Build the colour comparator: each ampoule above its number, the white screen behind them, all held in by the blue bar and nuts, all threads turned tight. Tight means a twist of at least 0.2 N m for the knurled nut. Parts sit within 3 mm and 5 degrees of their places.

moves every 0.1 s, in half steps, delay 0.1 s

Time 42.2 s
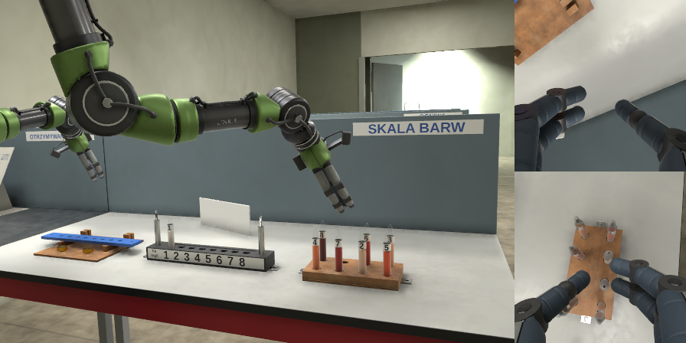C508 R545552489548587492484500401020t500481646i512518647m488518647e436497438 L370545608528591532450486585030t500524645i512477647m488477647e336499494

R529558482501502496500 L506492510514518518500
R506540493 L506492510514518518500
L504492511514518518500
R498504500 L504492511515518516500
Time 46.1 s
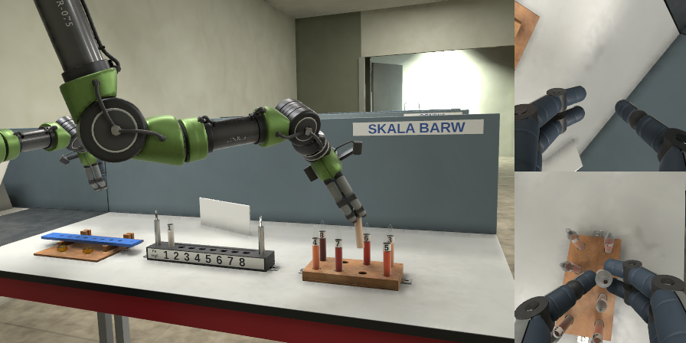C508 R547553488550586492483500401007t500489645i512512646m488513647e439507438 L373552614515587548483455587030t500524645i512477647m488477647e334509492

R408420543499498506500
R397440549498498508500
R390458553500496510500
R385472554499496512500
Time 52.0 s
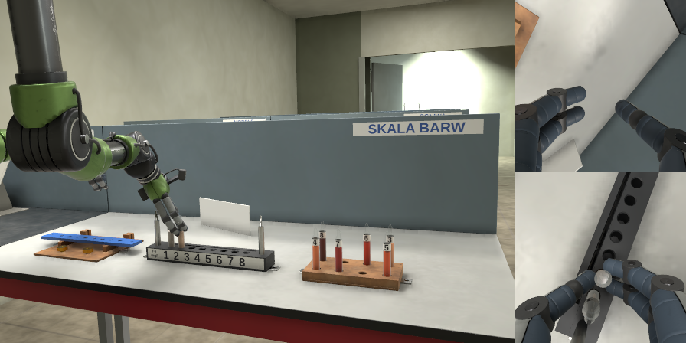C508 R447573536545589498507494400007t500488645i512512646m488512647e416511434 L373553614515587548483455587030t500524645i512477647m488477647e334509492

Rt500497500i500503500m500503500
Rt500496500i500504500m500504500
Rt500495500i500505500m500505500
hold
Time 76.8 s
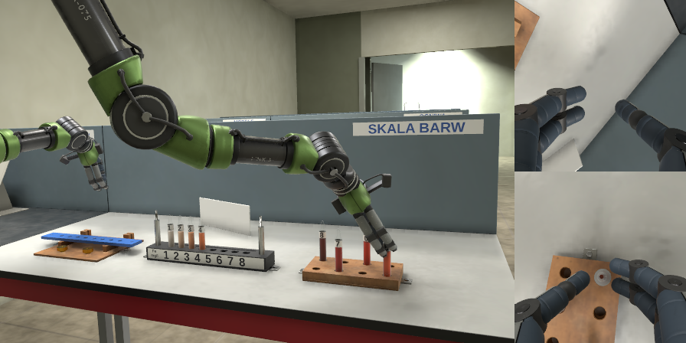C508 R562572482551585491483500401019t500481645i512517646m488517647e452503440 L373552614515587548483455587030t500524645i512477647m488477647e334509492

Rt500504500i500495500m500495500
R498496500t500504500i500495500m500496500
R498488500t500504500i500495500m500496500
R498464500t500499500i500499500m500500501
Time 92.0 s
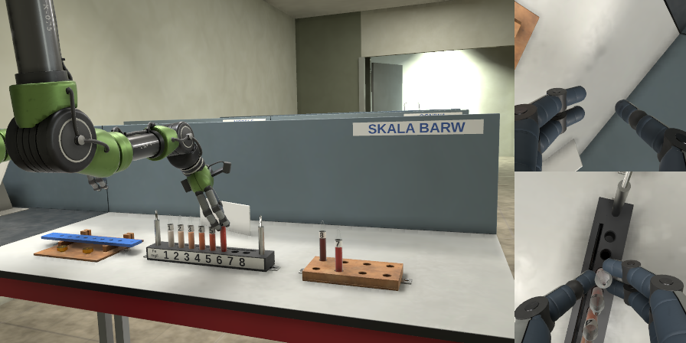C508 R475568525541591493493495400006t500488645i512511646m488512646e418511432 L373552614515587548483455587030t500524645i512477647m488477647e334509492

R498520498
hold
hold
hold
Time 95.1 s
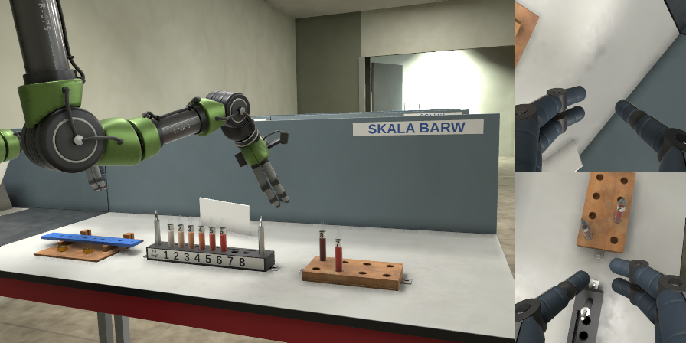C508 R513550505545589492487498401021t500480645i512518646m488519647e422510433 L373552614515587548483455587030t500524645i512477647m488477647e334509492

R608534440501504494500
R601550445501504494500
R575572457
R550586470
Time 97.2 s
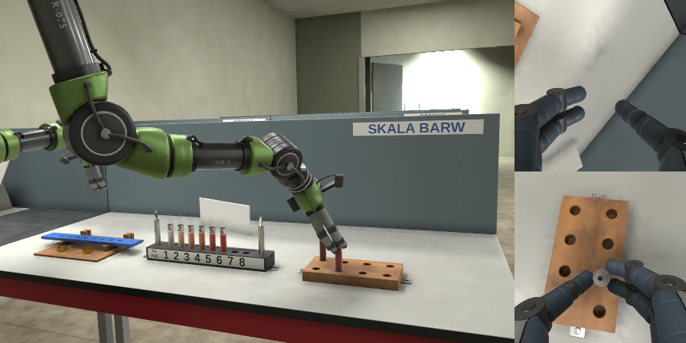C508 R539573491549587491483500401011t500486646i512513647m488514647e434509437 L373552614515587548483455587030t500524645i512477647m488477647e334509492

R498462498t500503499i500498499m500498499
R496436499t500507496i500496497m500495497
R491406504t500512494i500494496m500493496
R479386510t500511495i500493497
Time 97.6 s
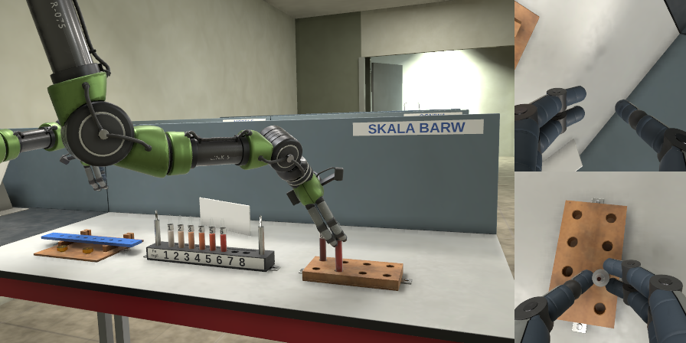C508 R539568491549587491483500401008t500486646i512512647m488512647e433509437 L373552614515587548483455587030t500524645i512477647m488477647e334509492

R463380518500500502500m500491497
R442386528
R421406540499498504500t500508497
R405428548499496506500
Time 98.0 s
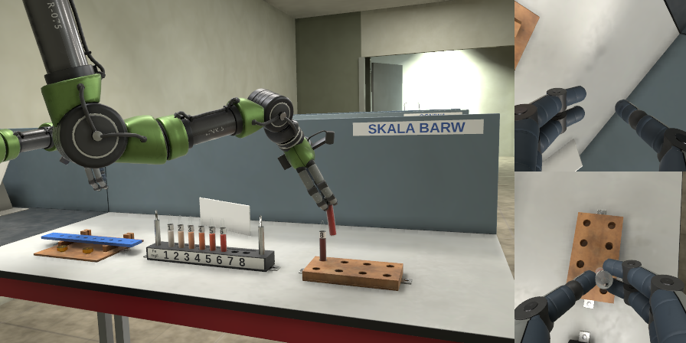C508 R533548494548587491483500401006t500489644i512511646m488512647e430509436 L373552614515587548483455587030t500524645i512477647m488477647e334509492

R393452556498494508500
R386470560496492507500
R384486562496492507500
R382498562496492509500
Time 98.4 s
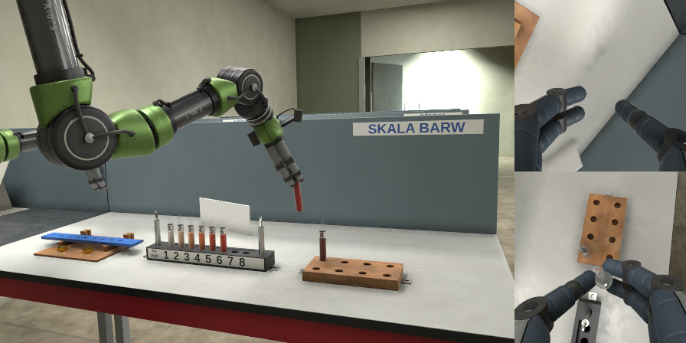C508 R516538504545589492486498401006t500488644i512511646m488512647e425510436 L373552614515587548483455587030t500524645i512477647m488477647e334509492

R384512560498494510500
R388526559498494508500
R398552553499494506500
R412576546499496506500
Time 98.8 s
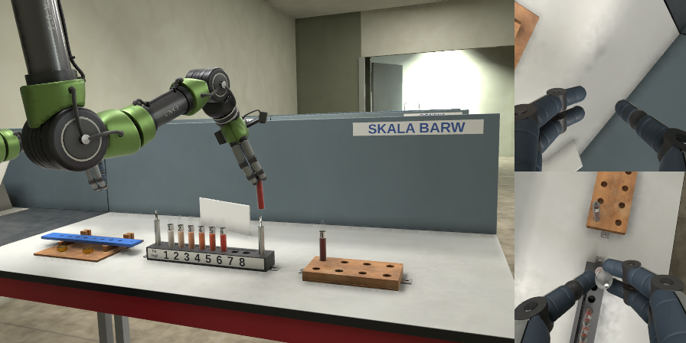C508 R495539515541591492491495401006t500488644i512511646m488512647e421510435 L373552614515587548483455587030t500524645i512477647m488477647e334509492

R435596533
R456602521
R477592509
R489572502502498500500
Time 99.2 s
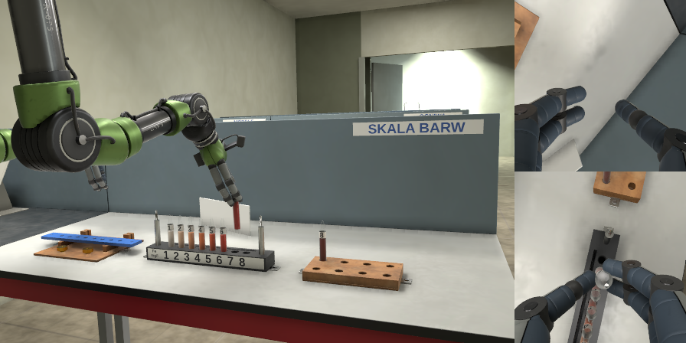C508 R483554522539592491492494400006t500488644i512511646m488512647e419511433 L373552614515587548483455587030t500524645i512477647m488477647e334509492

R496542499
hold
R498504498
R498500498500500500500
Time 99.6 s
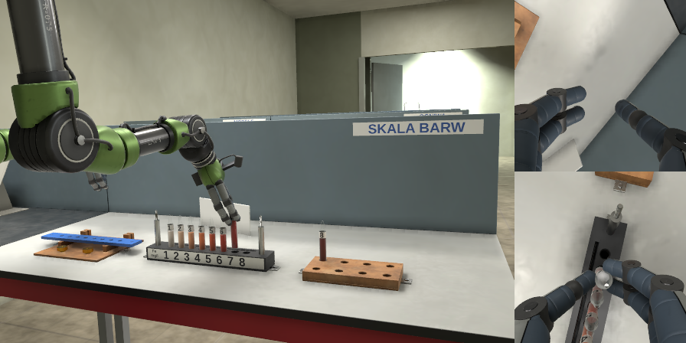C508 R481564523539592492493494400006t500488644i512511646m488512647e419511432 L373552614515587548483455587030t500524645i512477647m488477647e334509492

hold
hold
R502502498498500502500
R504506499495500503500m500490496
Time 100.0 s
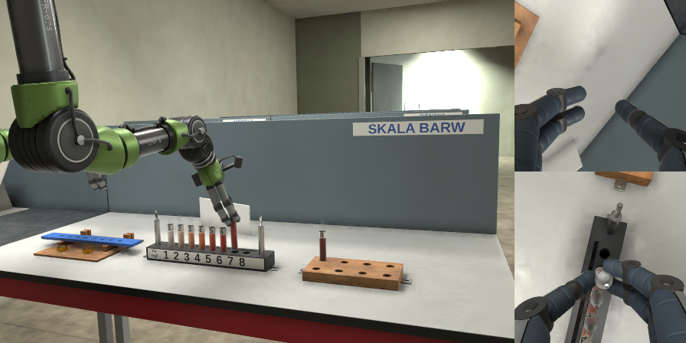C508 R481564522539592492493494400006t500488644i512511646m488512647e419511432 L373552614515587548483455587030t500524645i512477647m488477647e334509492

R502514498495500503500
R500520498
R498526498
R500528498
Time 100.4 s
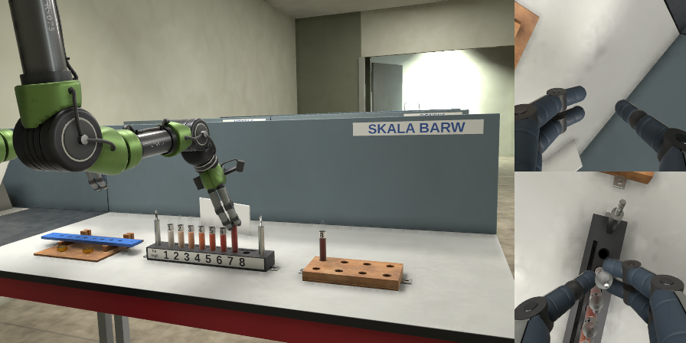C508 R482568522538592490493492401006t500488644i512511646m488512647e419511434 L373553614515587548483455588030t500524645i512477647m488477647e334509492

R498528498
R500524498500500500500
R498516498
hold
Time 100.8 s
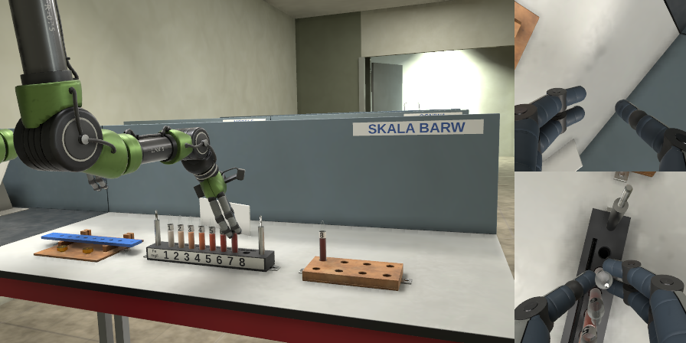C508 R482572522538592489493491401006t500488644i512511646m488512647e420511434 L373552614515587548483455587030t500524645i512477647m488477647e334509492

hold
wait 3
Rt500504499i500496499m500495498
Rt500499500i500499500m500499500
R500498500t500499500i500502500m500502500
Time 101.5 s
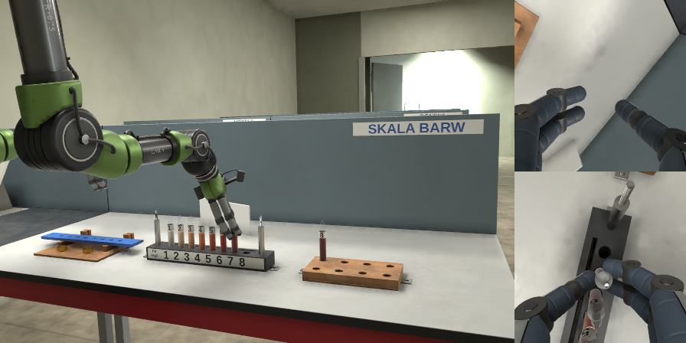C508 R482573522538592490493492401006t500488644i512511646m488512647e420511434 L373552614515587548483455587030t500524645i512477647m488477647e334509492

Rt500498500i500503500m500503500
Rt500497500i500504500m500504500
Rt500496500i500504500m500504500
Rm500504500
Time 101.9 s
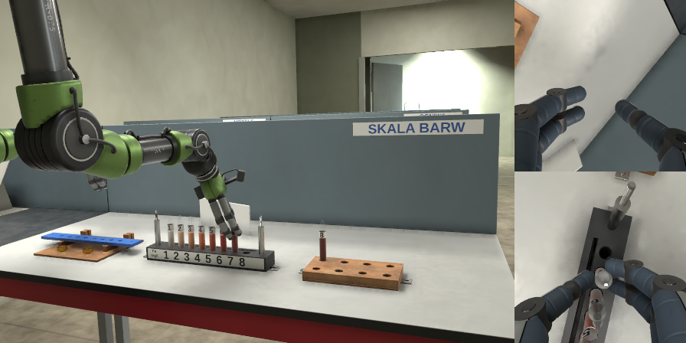C508 R482573523538592490493491401013t500485645i512515646m488515647e420511435 L373552614515587548483455587030t500524645i512477647m488477647e334509492

Rt500497500i500503500
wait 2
R498498498t500499501
R498496498
R498486498
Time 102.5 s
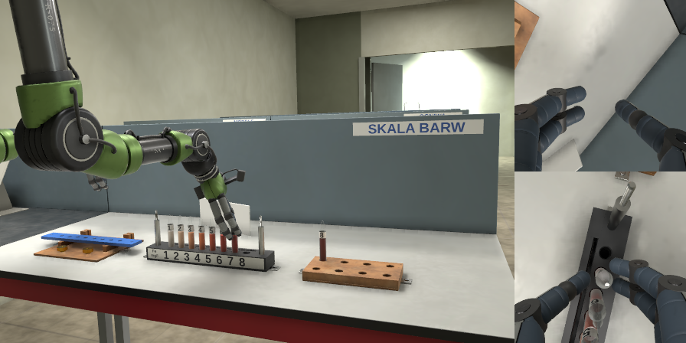C508 R482572523538592490493491401020t500481645i512518646m488519647e420511435 L373552614515587548483455587030t500524645i512477647m488477647e334509492

R500470498
R505446497
R513418495
R531404491500502498500
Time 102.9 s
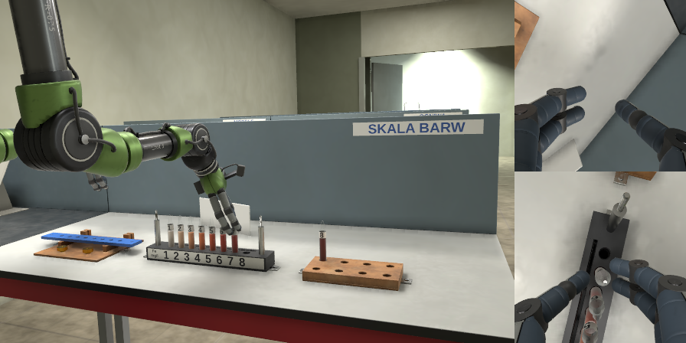C508 R482568522538592490493491401021t500481646i512518646m488519647e420511434 L373552614515587548483455587030t500524645i512477647m488477647e334509492

R557404484
R581420477503504497500
R603442472506506493500
R611464470506508491500
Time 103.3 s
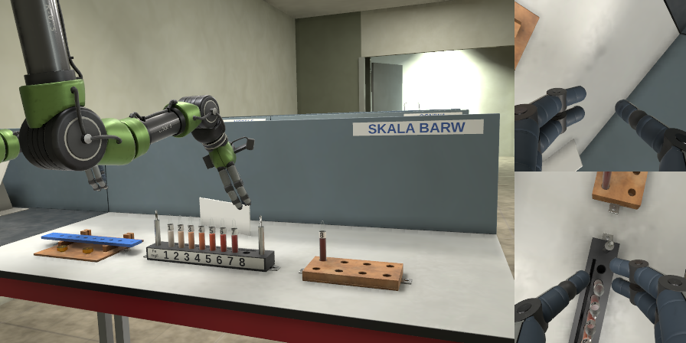C508 R490552520539592490492492401021t500481646i512518646m488519647e422510436 L373552614515587548483455587030t500524645i512477647m488477647e334509492

R618482469506508491500
R618500467504508491500
R620514468504508491500
R611534470504508491500
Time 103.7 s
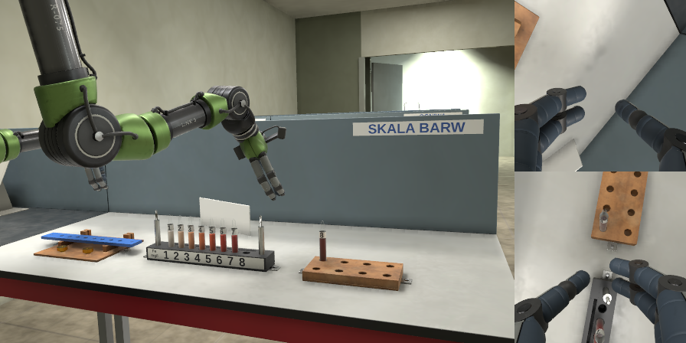C508 R513548515543590491487497401021t500481646i512518646m488519647e429509440 L373552614515587548483455587030t500524645i512477647m488477647e334509492

R600556473504506491500
R579578479504504493500
R553592485
R527590490
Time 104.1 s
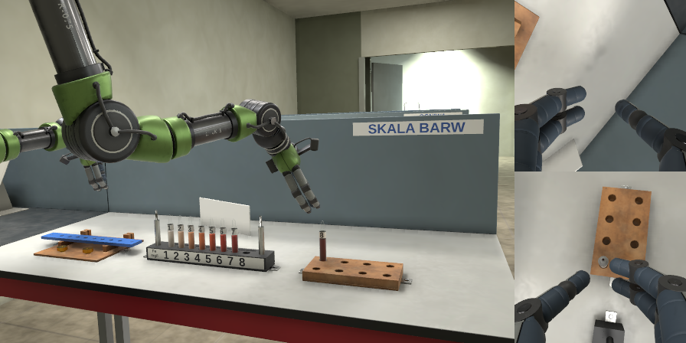C508 R529557511546588491483499401021t500481646i512518646m488519647e434508443 L373552614515587548483455587030t500524645i512477647m488477647e334509492

R510576494
R500552498
hold
hold
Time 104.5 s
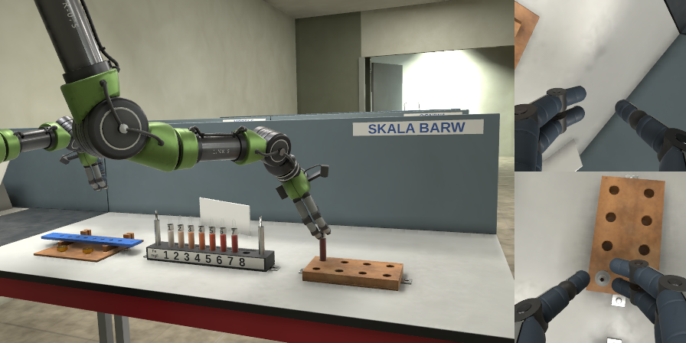C508 R533571510547588492483500402021t500481646i512518646m488519647e437507444 L373552614515587548483455587030t500524645i512477647m488477647e334509492

R498500498
R498500498
hold
R498502500t500506500i500495500m500494500
R498504500
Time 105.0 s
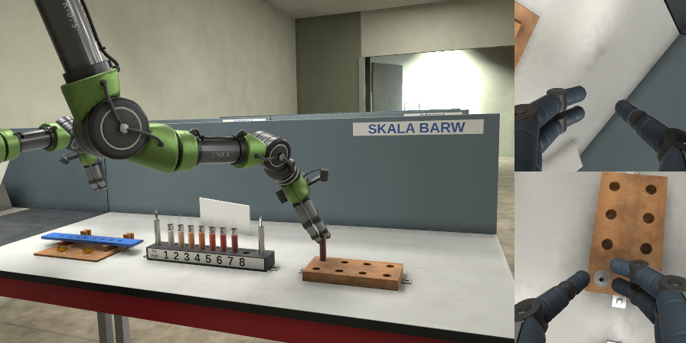C508 R533572510547588492483500401021t500481646i512518646m488519647e437507444 L373552614515587548483455587030t500524645i512477647m488477647e334509492

R498504500t500506500
R498502498t500506500i500495500m500494500
R498498498t500501500i500495500m500494500
R498494498t500502499i500499500m500498499
R498476498t500506497i500497498m500496498
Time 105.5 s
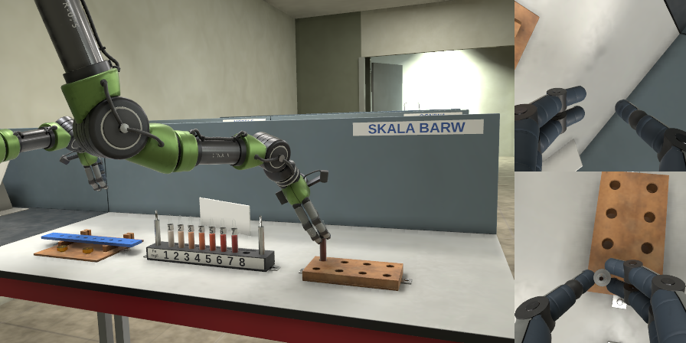C508 R533573510547588492483500401009t500487647i512513647m488513648e437507444 L373552614515587548483455587030t500524645i512477647m488477647e334509492

R498448500t500512495i500495497m500494497
R496414499t500513494i500493496m500492496
R492386500t500511495i500493497m500491496
R483368502i500492497m500490496
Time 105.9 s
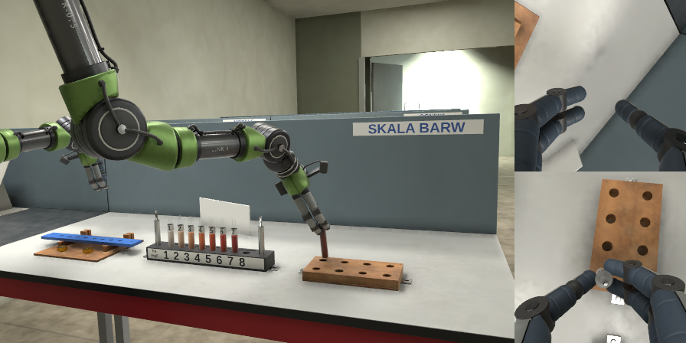C508 R533565510547588492483500401007t500489645i512512646m488513647e436507443 L373552614515587548483455587030t500524645i512477647m488477647e334509492

R470364506500500502500t500509497
R451372509499498504500
R427388514497496505500
R403414519496494507500
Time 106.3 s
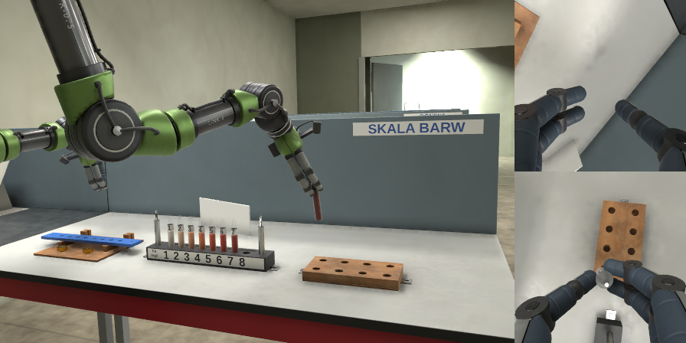C508 R528543511546588492483500401006t500489645i512512646m488513647e434508443 L373552614515587548483455587030t500524645i512477647m488477647e334509492

R384444525495492511500
R373482527495490511500
R371518526495490511500
R384554523496492509500
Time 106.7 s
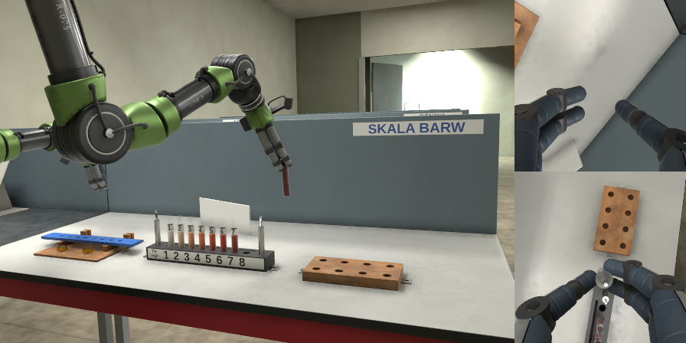C508 R510531515542590492488497401006t500489645i512512646m488513647e429509442 L373552614515587548483455587030t500524645i512477647m488477647e334509492

R403586519496494509500
R429610513
R453626508
R472620504500498502500
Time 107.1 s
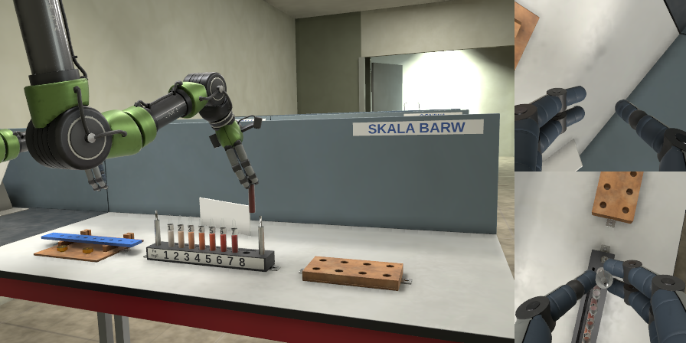C508 R492544519538592491492494400006t500489645i512512646m488513647e422510436 L373552614515587548483455587030t500524645i512477647m488477647e334509492

R487600501
R494568499
hold
R498512498
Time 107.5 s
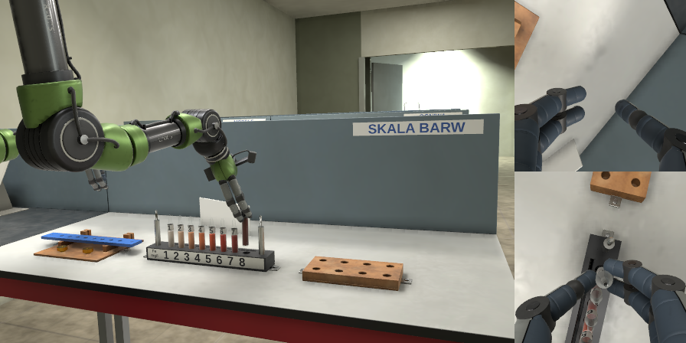C508 R489563520537592491493493400006t500489645i512512646m488513647e420511434 L373552614515587548483455587030t500524645i512477647m488477647e334509492

hold
hold
hold
R500502500503500497500
R500506500505500495500
